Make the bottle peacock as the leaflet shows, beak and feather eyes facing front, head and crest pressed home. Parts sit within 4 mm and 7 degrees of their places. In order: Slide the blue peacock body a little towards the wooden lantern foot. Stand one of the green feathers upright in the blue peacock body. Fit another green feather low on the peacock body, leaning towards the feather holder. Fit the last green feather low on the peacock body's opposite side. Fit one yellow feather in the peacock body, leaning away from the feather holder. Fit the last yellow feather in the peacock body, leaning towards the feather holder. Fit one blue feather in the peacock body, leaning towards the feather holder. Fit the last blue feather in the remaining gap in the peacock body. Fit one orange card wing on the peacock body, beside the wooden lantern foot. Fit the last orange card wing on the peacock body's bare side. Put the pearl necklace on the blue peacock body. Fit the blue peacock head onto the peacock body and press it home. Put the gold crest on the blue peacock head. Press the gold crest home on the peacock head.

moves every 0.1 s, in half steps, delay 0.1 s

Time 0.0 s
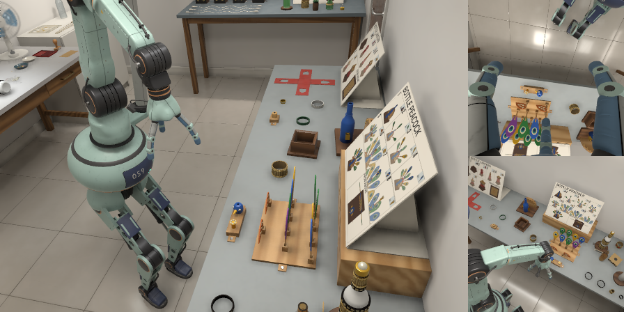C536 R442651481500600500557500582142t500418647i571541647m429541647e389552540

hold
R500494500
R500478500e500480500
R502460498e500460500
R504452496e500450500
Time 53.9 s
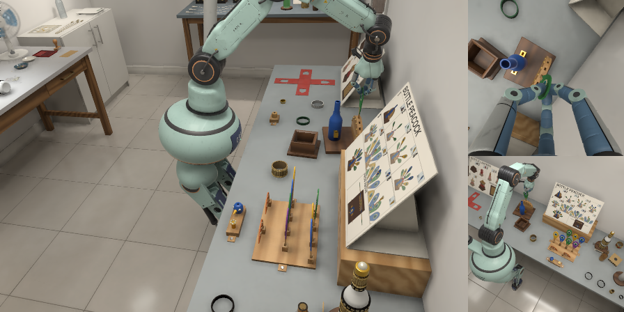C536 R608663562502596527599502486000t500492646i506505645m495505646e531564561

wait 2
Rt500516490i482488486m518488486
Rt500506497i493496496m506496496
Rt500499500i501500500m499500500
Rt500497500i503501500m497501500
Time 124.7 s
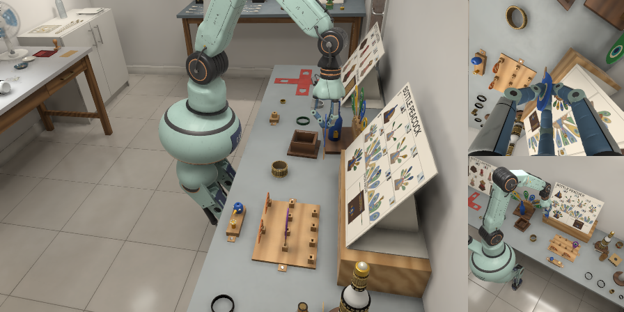C536 R564659506496599484598500479000t500491646i505504646m495504646e505548555

R555494590494498500500
R555494592494498502500
R553496592494498502500
R553496590494498500500
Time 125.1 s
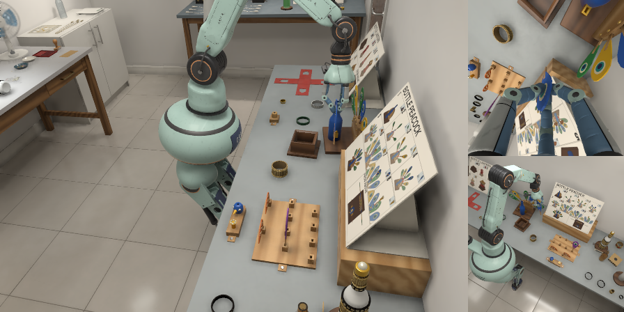C536 R578658529496597478598500481000t500491646i505504646m495504645e511549564

R553498594494498500500
R549498594496500502500
R547498596494498502500
R545500595494498502500
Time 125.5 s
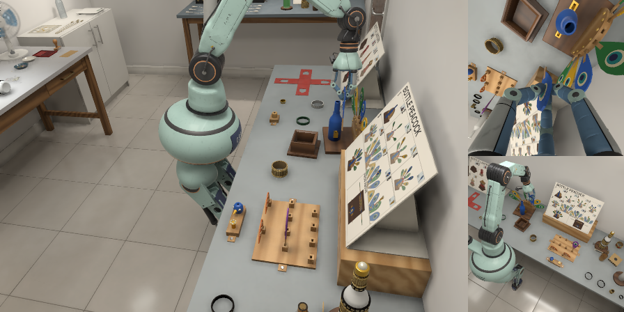C536 R587657546495596474598500481000t500491646i505504646m495504645e516552569

R543502597494498502500
R543504595492498502500
R547506596490498502500
R549510582492498502500
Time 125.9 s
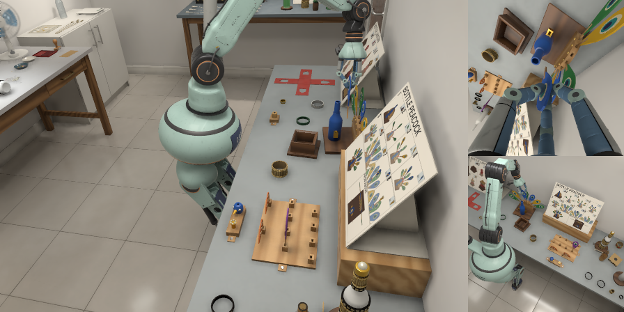C536 R598657570494594467599501483000t500491646i505504646m495504645e527559581

R552510562494498502500
R549508538496498500500
R539506519498498500500
R526504507
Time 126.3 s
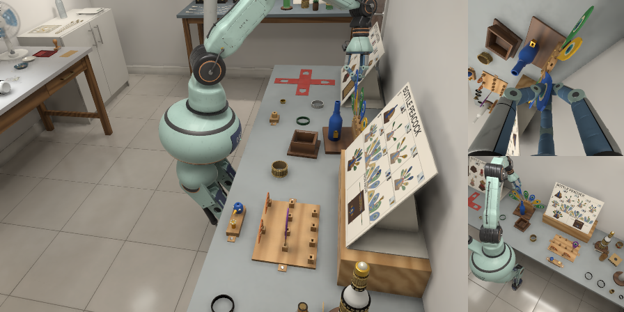C536 R608659581493593463599501484000t500491646i505504646m495504645e534567586

hold
hold
hold
R500500500
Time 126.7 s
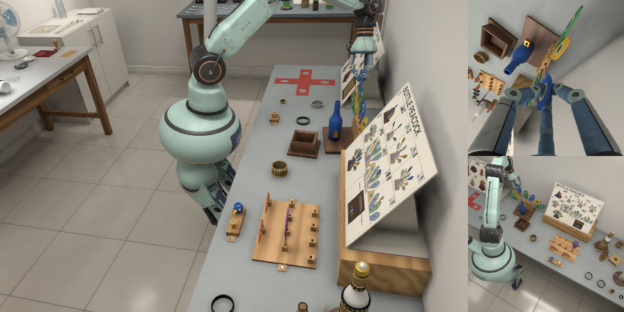C536 R611660582493592462599501484000t500491646i505504646m495504645e537570587

R500502500
R498510498500502498500
R496520496500504498500
R496522494
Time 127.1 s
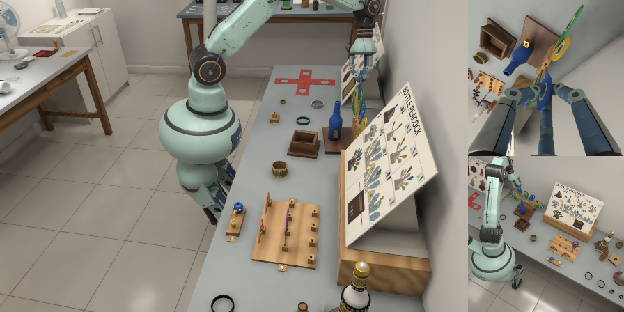C536 R611661582493592462599500484000t500491646i505504646m495504645e537570587

R498520494
R500518494
R500518492
R498522492
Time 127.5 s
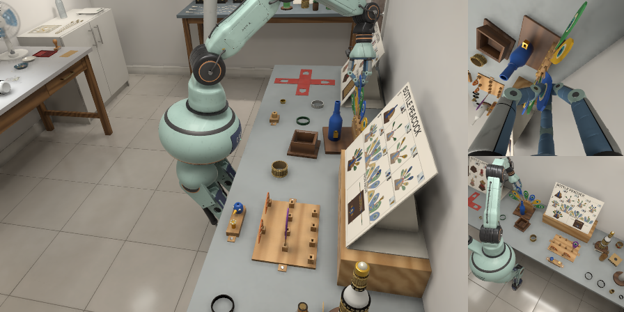C536 R611665581493592463598500483000t500491646i505504646m495504646e538571586

R498522492
R500522492
R500520492
R498516494
